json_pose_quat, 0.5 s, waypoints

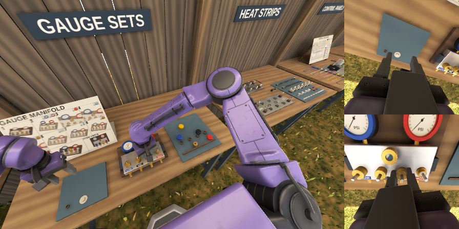R 421 -22 66, 0 0 -100, 23 -97 0, 27. L 427 306 142, 0 0 -100, 19 -98 0, 50. Base. Camera 124 -32 644, 64 -28 -72, -40 -92 0
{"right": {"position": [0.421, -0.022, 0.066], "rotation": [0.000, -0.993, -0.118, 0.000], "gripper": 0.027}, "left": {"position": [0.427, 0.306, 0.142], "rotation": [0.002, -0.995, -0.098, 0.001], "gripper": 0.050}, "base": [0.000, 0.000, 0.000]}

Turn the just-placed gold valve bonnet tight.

{"right": {"position": [0.420, -0.022, 0.066], "rotation": [0.001, -0.885, 0.465, -0.001], "gripper": 0.000}, "left": {"position": [0.427, 0.306, 0.143]}, "base": [0.000, 0.000, 0.001]}
